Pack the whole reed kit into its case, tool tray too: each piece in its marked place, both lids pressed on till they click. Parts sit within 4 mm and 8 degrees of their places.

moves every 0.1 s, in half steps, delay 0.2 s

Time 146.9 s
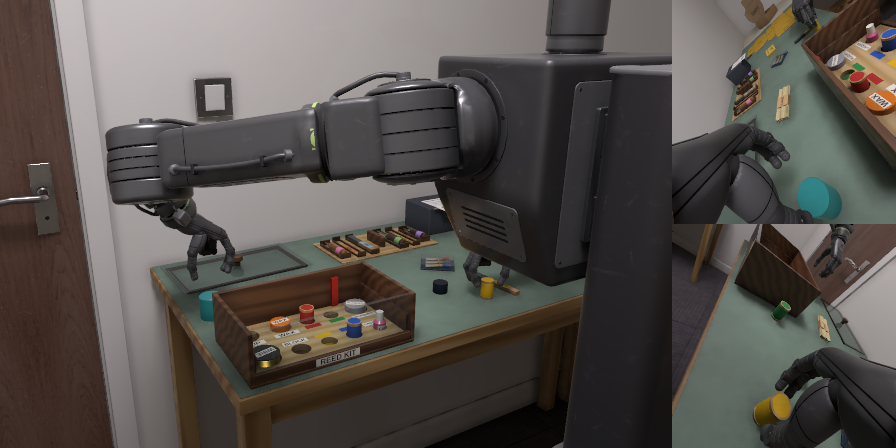C518 R577614517500600500400500501035t512516604i520563605m505563605r492534556l482533549e664535505 L443600497496600497428495431053t513494604i520428605m506428605r492467556l482467549e447533417

Rt501504500i500498500m500498500
Rt501509499i500496499m500496499r500501498l501500499
Rt501513497i499495498m500495498r500500497l501500498
Rt501514496i499493498m500493498
R502490498t501513496i499492498m500492498r500500498l500500498
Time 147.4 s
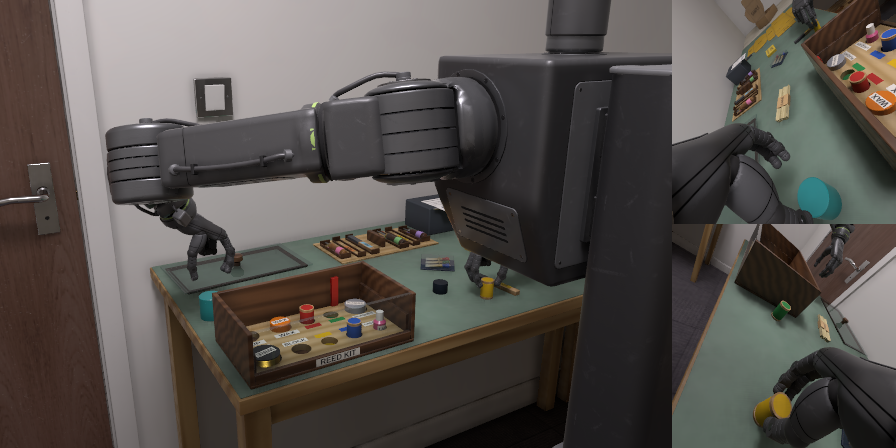C518 R577614517500600500400500501021t513524604i520557605m505557605r492534554l482533549e664535505 L443600497496600497428495431053t513494604i520428605m506428605r492467556l482467549e447533417

R500480498t501513496r500500498l500500498
R498466496m500492497r500500498
R491458491r500500498l500501498
R464448475
R435444456500502500500r500500498l500501498
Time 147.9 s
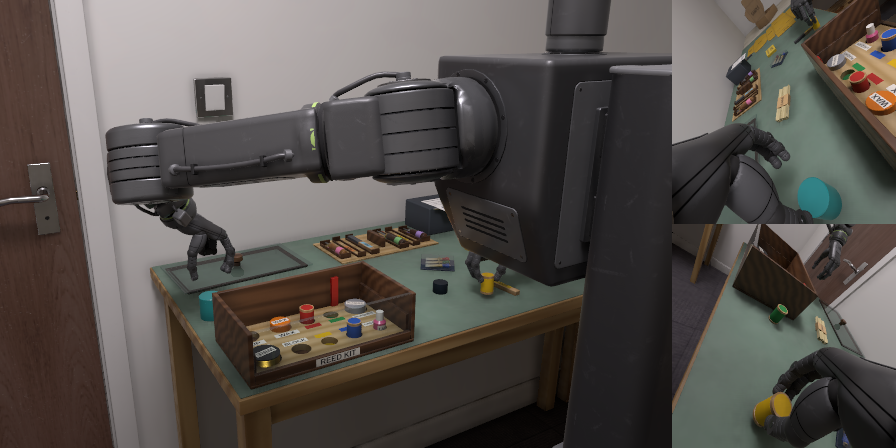C518 R576610517500600500400500501019t513524604i520555605m505556605r492534551l482533546e665534504 L443600497496600497428495431053t513494604i520428605m506428605r492467556l482467549e447533417

R413444438500504500500
R403446432500506500500r500501498l500501498e432520548
R399448431500506500500
R399450431500506502500
R400450429500506502500
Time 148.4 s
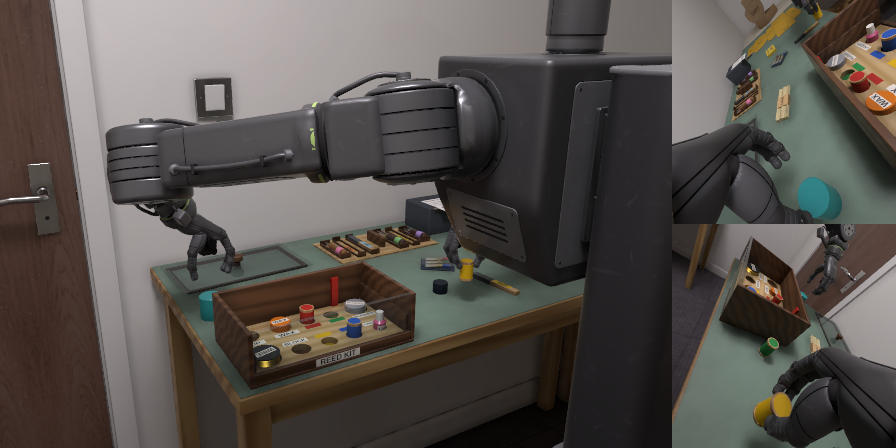C518 R559598506501600500400501504019t513524604i520555605m506556605r492534548l482535543e655537512 L443600497496600497428495431053t513494604i520428605m506428605r492467556l482467549e447533417

R400450429500506502500r500501499
R400452429500506500500
R400456429500506500500e359520532
R398468427e352520522
R396482425500506502500e349522507
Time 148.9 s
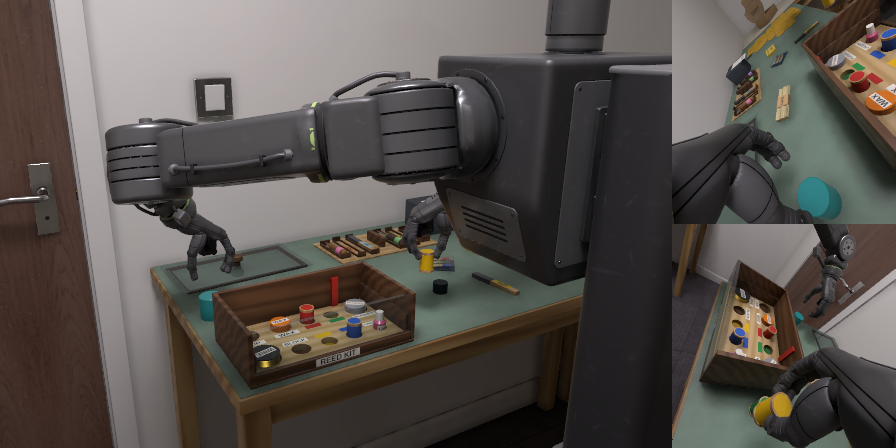C518 R537588491501600500400501508019t513524604i520555605m506556605r492535547l482535543e629543521 L443600497496600497428495431053t513494604i520428605m506428605r492467556l482467549e447533417

R394494425500506502500e348522493
R394496425502506502500e347496487
R394500425502506502500e349470483
R396504427e358470472
R405508434500506502500e379486462
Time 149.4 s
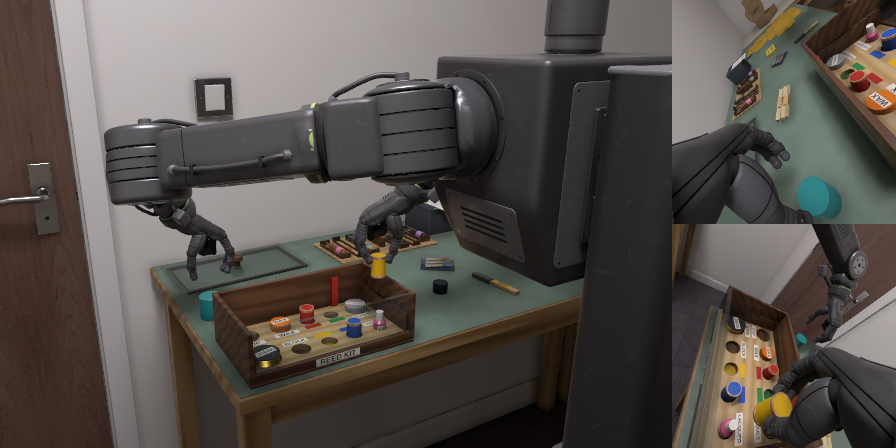C518 R514586476500600500401500513019t513524604i520555605m506556605r492535547l482535543e596544521 L443600497496600497428495431053t513494604i520428605m506428605r492467556l482467549e446533417

R420512443e401492460
R451508464e440494473
R477504482e469494485
hold
hold
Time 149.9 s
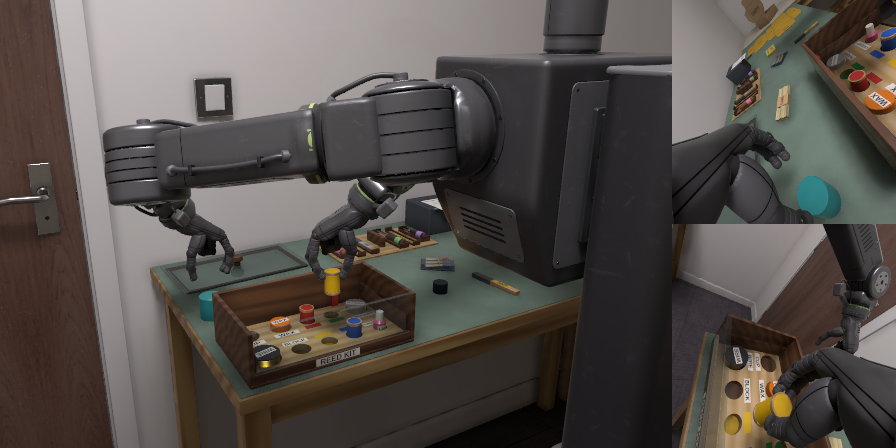C518 R499588465500600500401500515019t513524604i520555605m506556605r492535547l482535543e577541514 L443600497496600497428495431053t513494604i520428605m506428605r492467556l482467549e446533417

hold
R502500500
R502512500
R500532498
R500550498
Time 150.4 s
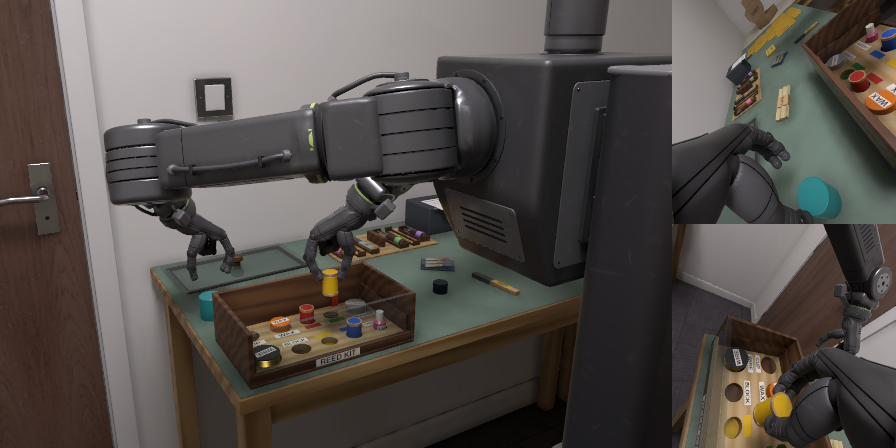C518 R499588465500600500401500515019t513524604i520555605m506556605r492535547l482535543e577541514 L443600497496600497428495431053t513494604i520428605m506428605r492467556l482467549e447533417

R500562498
R502566498
R502566498
R504560498e503528488
R504552498
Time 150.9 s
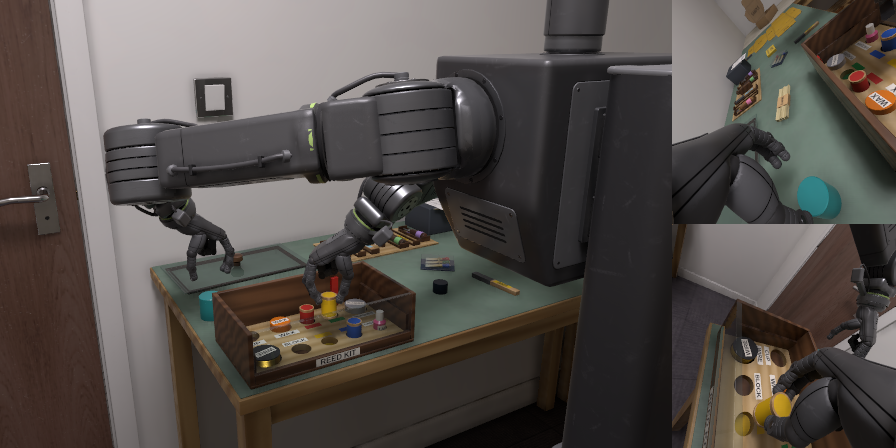C518 R498601465500600500401500515019t513524604i520555605m506556605r492535547l482535543e578549512 L443600497496600497428495431053t513494604i520428605m506428605r492467556l482467549e446533417

R504538500
hold
hold
hold
hold
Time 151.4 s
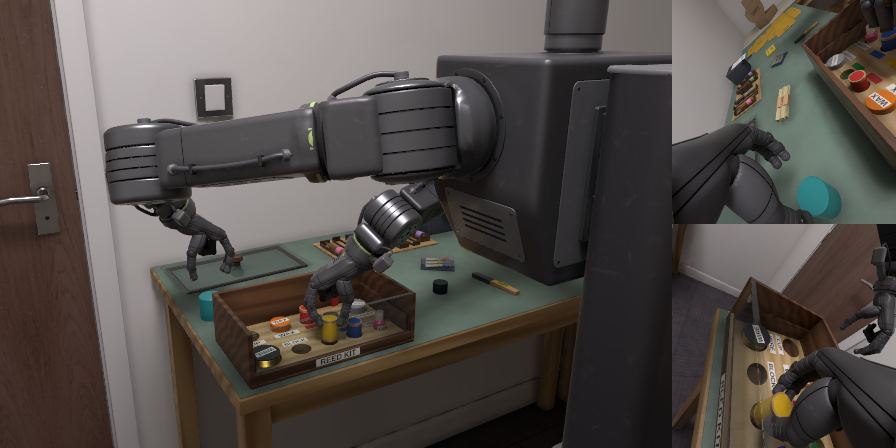C518 R498609465500600500401500515019t513524604i520555605m506556605r492535547l482535543e578552511 L443600497496600497428495431053t513494604i520428605m506428605r492467556l482467549e447533417

hold
hold
hold
Rt502514496r500501499
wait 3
R502502498
R502506498
R502512498
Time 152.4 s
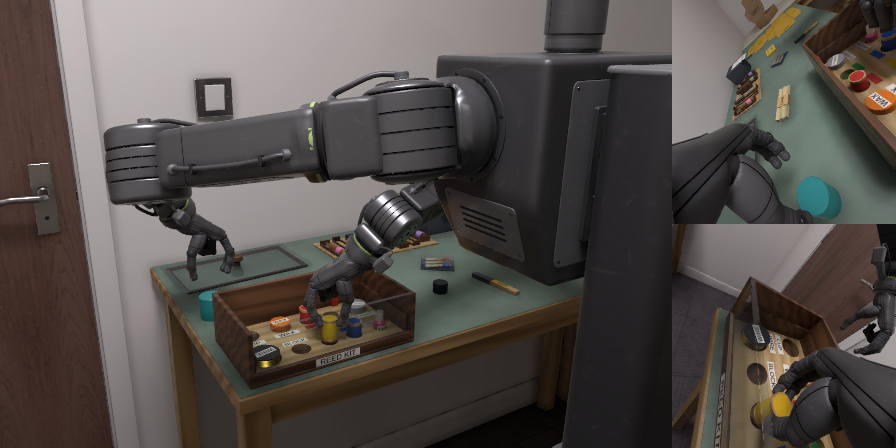C518 R498609465500600500401500515019t513524604i520555605m506556605r492536547l482535543e578552511 L443600497496600497428495431053t513494604i520428605m506428605r492467556l482467549e447533417

R504516498
R504518500
R504514500
hold
hold
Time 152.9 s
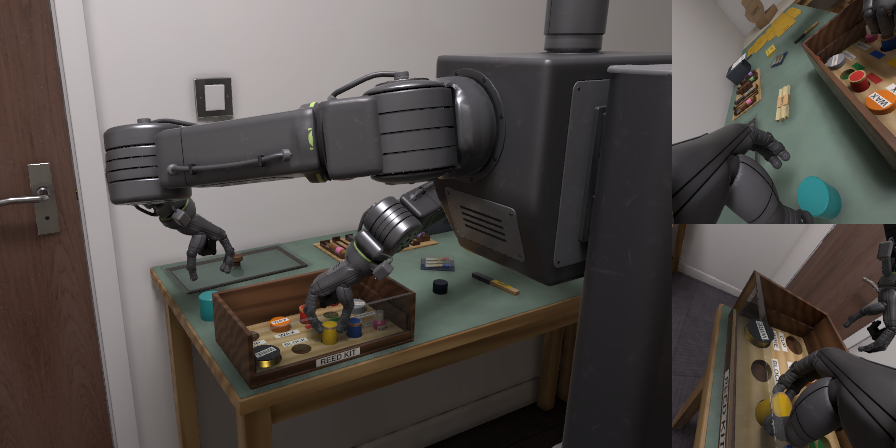C518 R498612465500600500401500515019t513524604i520555605m506556605r492536547l482535543e579554510 L443600497496600497428495431053t513494604i520428605m506428605r492467556l482467549e447533417

R502498498
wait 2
Rt500507498i500497499m500497499
R502500500t499500500i500499500m500499500
Rt500499500i500501500m500501500
Rt500499500i500502500m500502500
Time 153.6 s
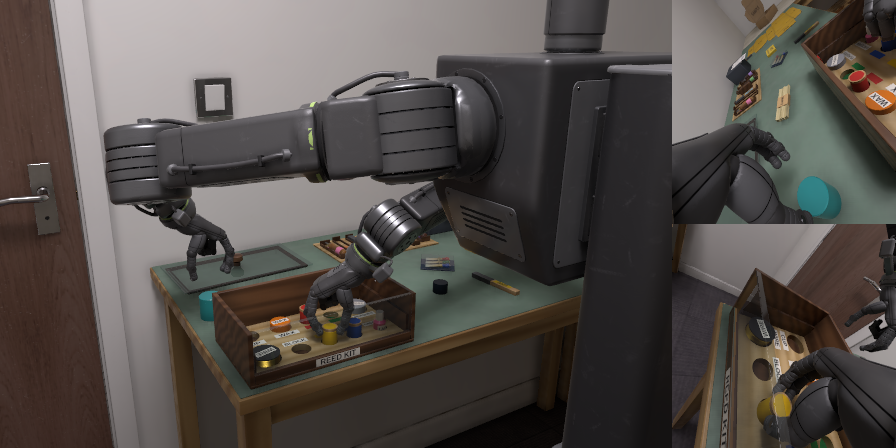C518 R498612465500600500401500515021t513523604i520556605m506556605r492536547l482535543e579554510 L443600497496600497428495431053t513494604i520428605m506428605r492467556l482467549e447533417

Rt501499500i500503500m500502500
Rt500498500i500503500m500503500
Rt500494500i500505500m500505500r500499503l500499503
hold
Rr500498506l500498505
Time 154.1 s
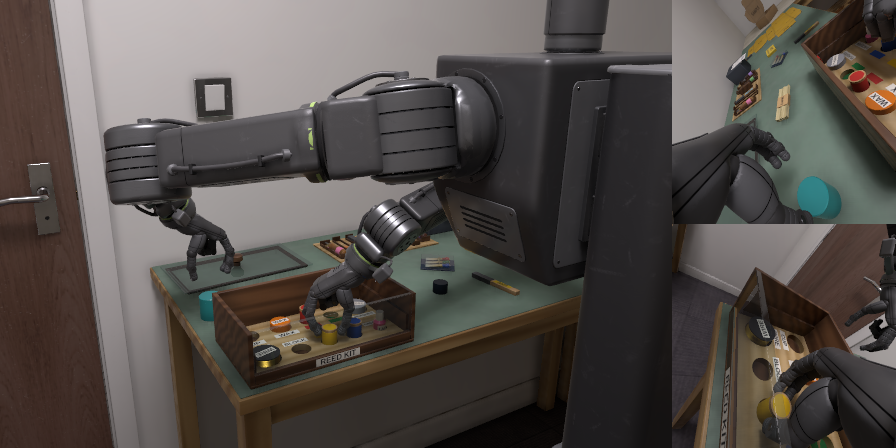C518 R498612465500600500401500515028t513520604i520560605m506561605r492536547l482535543e579554510 L443600497496600497428495431053t513494604i520428605m506428605r492467556l482467549e447533417

Rr500499503l500500503
hold
Rr500500502l500500501
Rl500500501
hold
Rr500500502l501499502
R504492498
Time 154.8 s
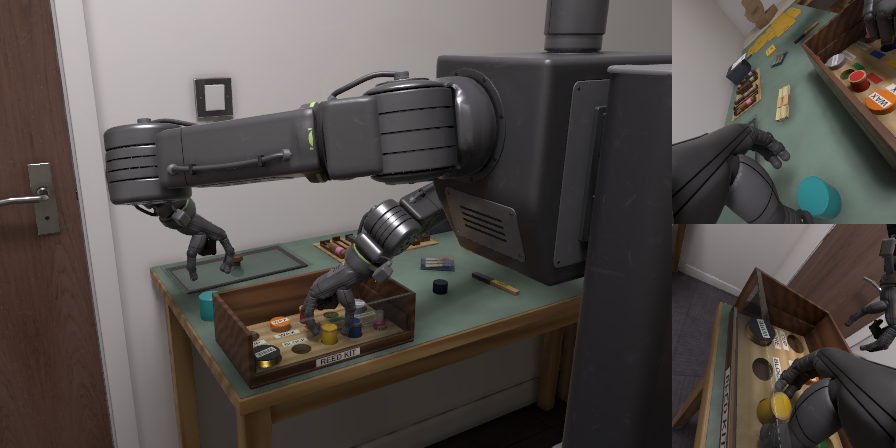C518 R498612465500600500401500515035t513516604i520563605m506563605r492534554l481534549e579554510 L443600497496600497428495431053t513494604i520428605m506428605r492467556l482467549e447533417

R504478498
R502456498
R502428500500500498500e489458515
R502396500e486440521
R515390513502508498500e494430526
R537410535504520496500e509418533
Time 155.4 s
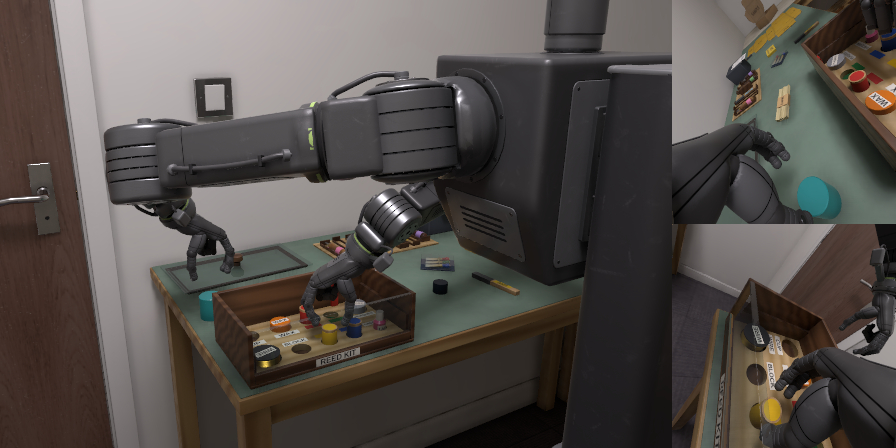C518 R498604465500600500401500515035t513516604i520563605m506563605r492534555l482533550e578549512 L443600497496600497428495431053t513494604i520428605m506428605r492467556l482467549e447533417

R561446559506534495500e523402538
R576476577507542491500e533394539
R583494583507546491500e532394529
R585502585507548489500e532396523
R585506587507550489500e533396517
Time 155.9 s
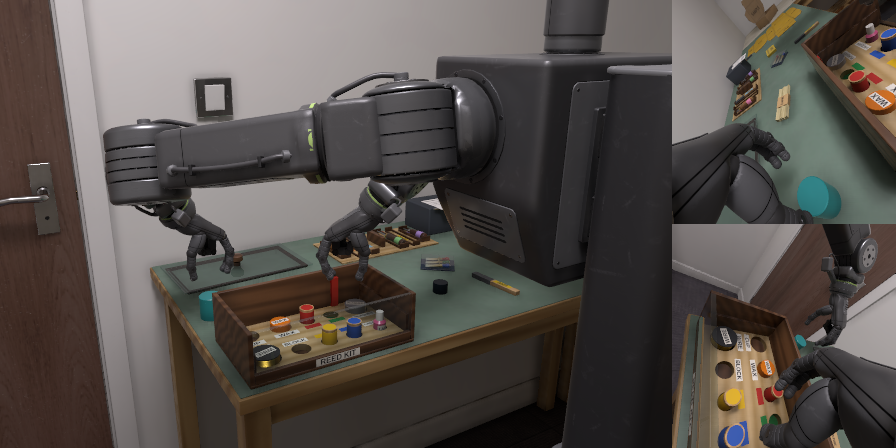C518 R508590475504600503406502534035t513516604i520563605m506563605r492534555l482533550e582529519 L443600497496600497428495431053t513494604i520428605m506428605r492467556l482467549e447533417

R585506589507550487500e529398508
R581510585505546488500e524408500
R574512578505542488500e528436502
R555514559503532490500e524468504
R535510535502520494500e514490503
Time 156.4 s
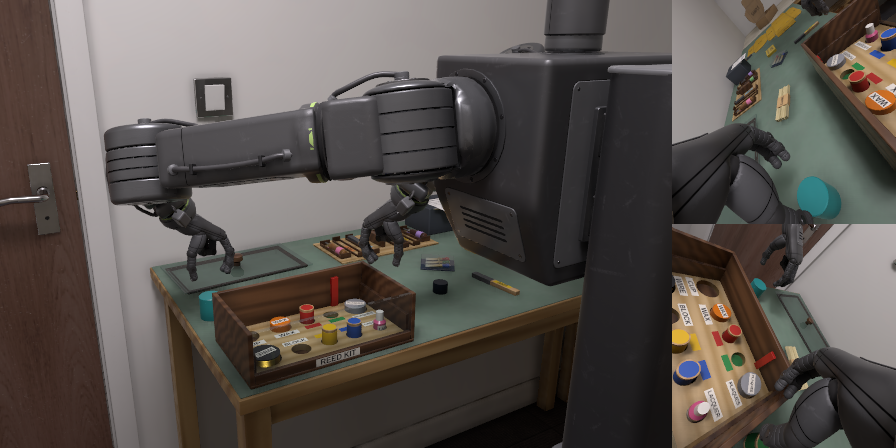C518 R525591493513599504423507563035t513516604i520563605m506563605r492534555l482533550e589510521 L443600497496600497428495431053t513494604i520428605m506428605r492467556l482467549e446533417

hold
hold
hold
hold
hold
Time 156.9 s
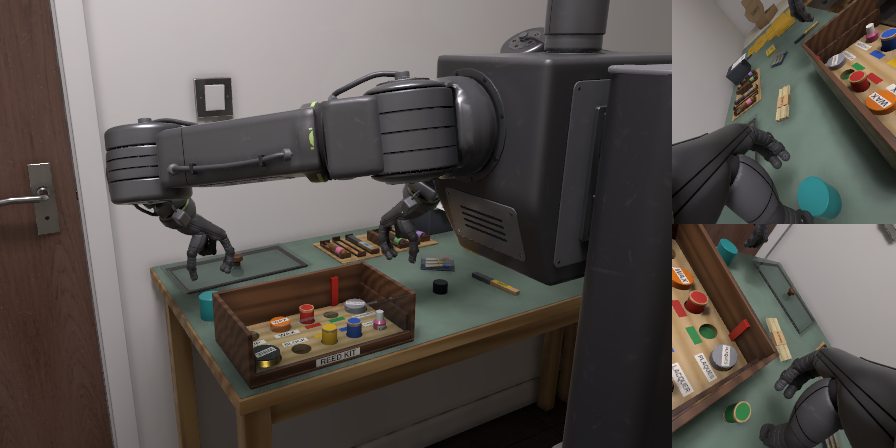C518 R531593499516599504431509572035t513516604i520563605m506563605r492534555l482533550e590508522 L443600497496600497428495431053t513494604i520428605m506428605r492467556l482467549e447533417

R502526500
R500552502
R500574502
R500576502
R502568500e486548499
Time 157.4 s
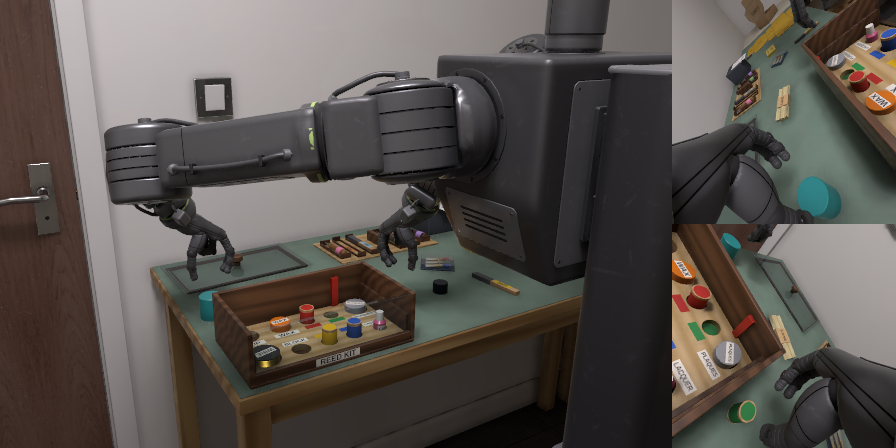C518 R530600499517599504431509572035t513516604i520563605m506563605r492534555l482533550e589514522 L443600497496600497428495431053t513494604i520428605m506428605r492467556l482467549e447533417

R504556498
R504546498
R504536498
R502524498
hold
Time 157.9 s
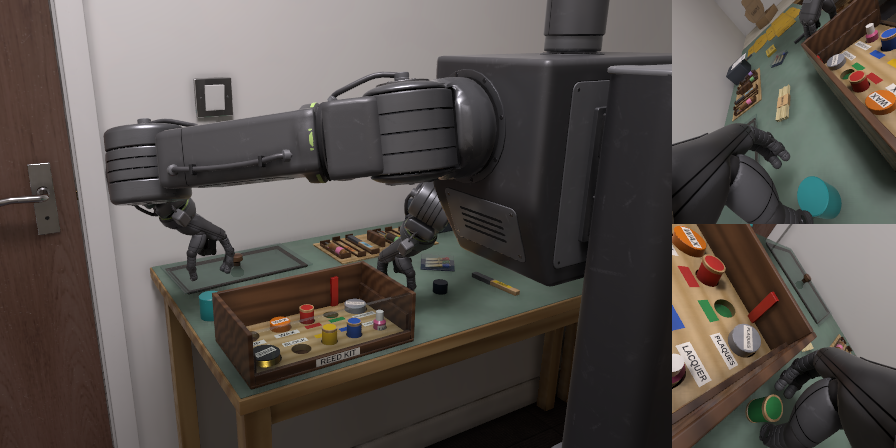C518 R530612499517599504431509572035t513516604i520563605m506563605r492534555l482533550e586523522 L443600497496600497428495431053t513494604i520428605m506428605r492467556l482467549e446533417

hold
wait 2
Rt500506500i499495500m500494500
R502500500t500511500i499489500m500489500
Rt500504500i499499500m500498500
Rt500509498i500496499m500497499r500500498l500500498
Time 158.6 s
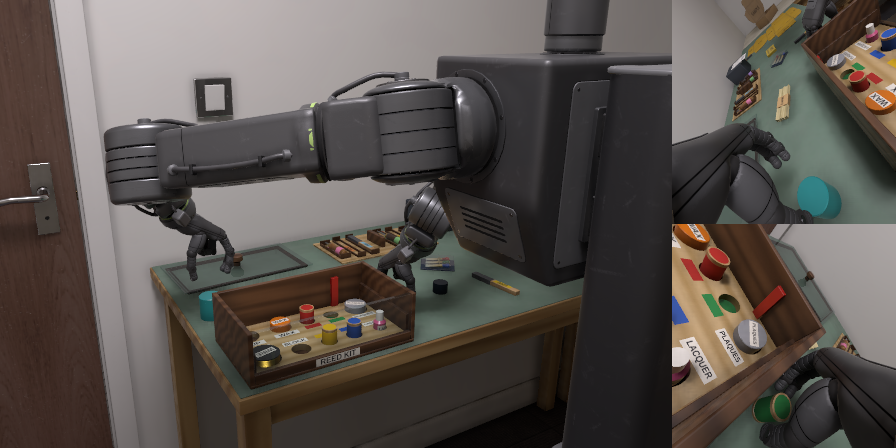C518 R530614499516599504431509572029t513518604i520560605m506560605r492534555l482533550e586524521 L443600497496600497428495431053t513494604i520428605m506428605r492467556l482467549e446533417

Rt501513496i499495498m499495497
Rt501514496i499493498m499493497r500500497
R504490498i499493499m500493498l501500498
R504480498r500500498
R502466500r500500498l501500498
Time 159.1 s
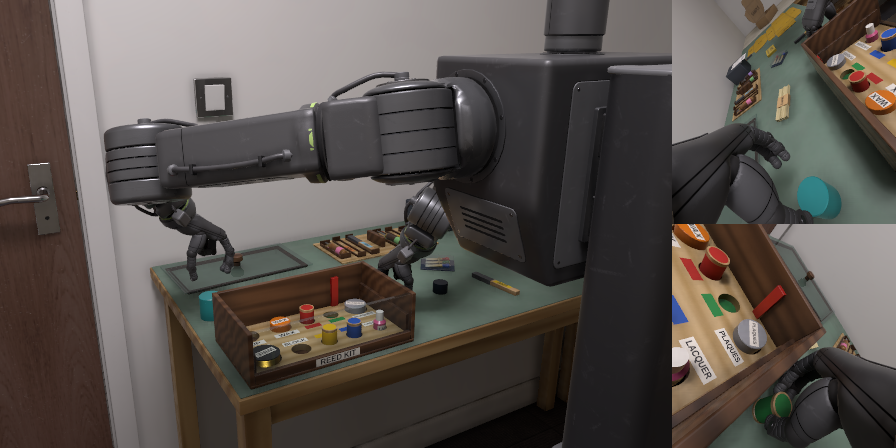C518 R530614499516599504431509572020t513524604i519557605m505557604r492534553l482533548e586524521 L443600497496600497428495431053t513494604i520428605m506428605r492467556l482467549e446533417

R502450500r500500498l500500498e508460503
R502420500498500500500e516436503
R500394498498496500500i499493498r499500498l500500498e520416500
R492384495498482500500
R485392491500464500500
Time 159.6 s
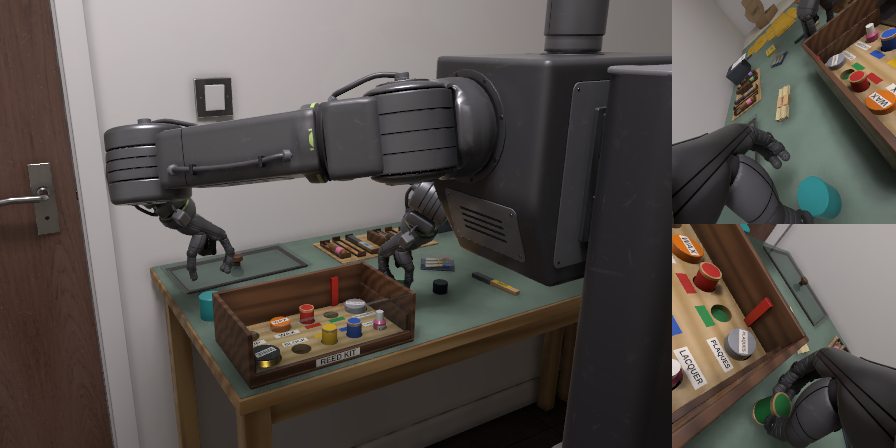C518 R530604499516599503431509572020t513524604i520556605m506557605r492534550l483533545e589514522 L443600497496600497428495431053t513494604i520428605m506428605r492467556l482467549e446533417

R473424488500444500500r500501498l500501499
R465456485500428500500e518458496
R461484485500420500500e506472495
R459494485500416502500
R459498485500416502500
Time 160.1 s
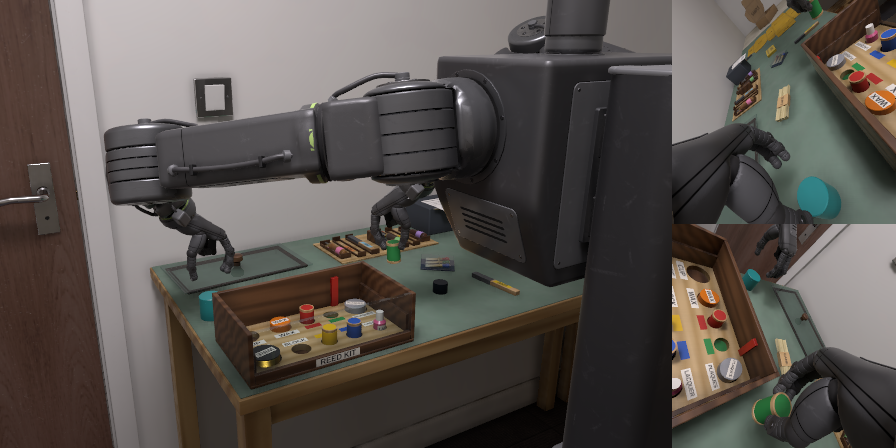C518 R525586497515599508411509545020t513524604i519556605m506556605r492535548l482534544e593501521 L443600497496600497428495431053t513494604i520428605m506428605r492467556l482467549e446533417

R459500485498416502500
R459500485498416500500
R459500485498416500500e454464472
R459498485500418502500e463488483
R457498486500422504500e485544509
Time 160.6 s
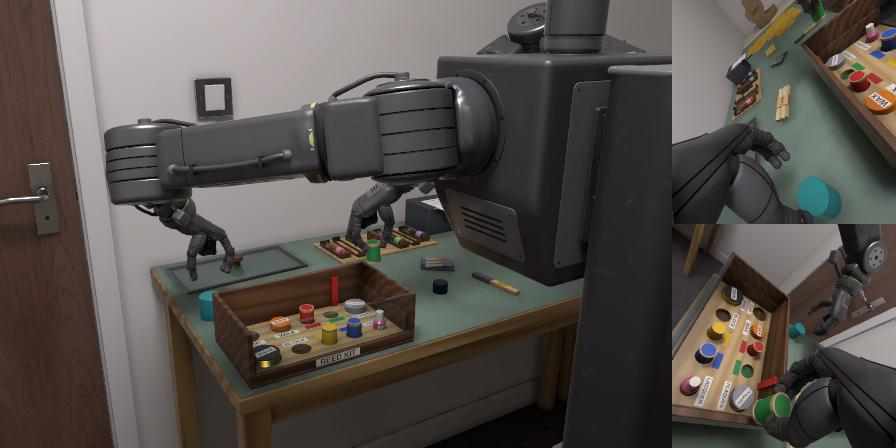C518 R516586494508599515402510484020t513524604i519556605m506556605r492535547l482534543e589495518 L443600497496600497428495431053t513494604i520428605m506428605r492467556l482467549e446533417

R459500487500420502500e502594528
R461500487500418502500e501618530
R463502485498414502500e485616517
R461502483498414502500
R463506483498420502500
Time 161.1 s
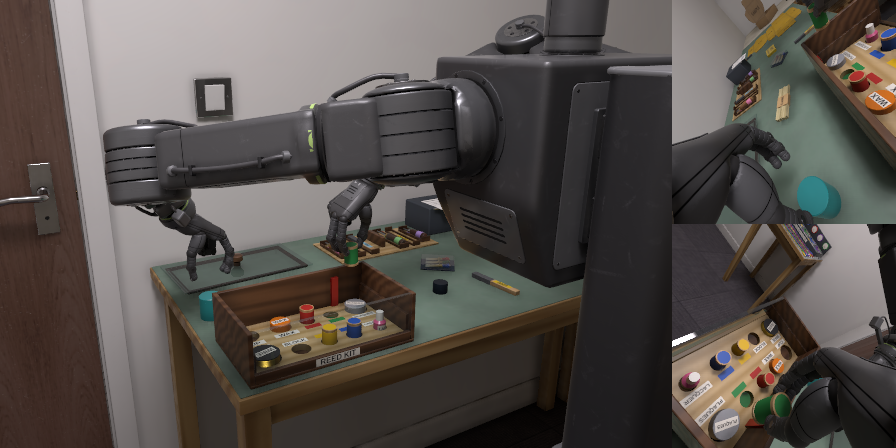C518 R506586492498599517427510432020t513524604i519556605m506556605r492535547l482534543e586510521 L443600497496600497428495431053t513494604i520428605m506428605r492467556l482467549e446533417

R467510485500430502500
R479508490500452502500
hold
R500500498
hold
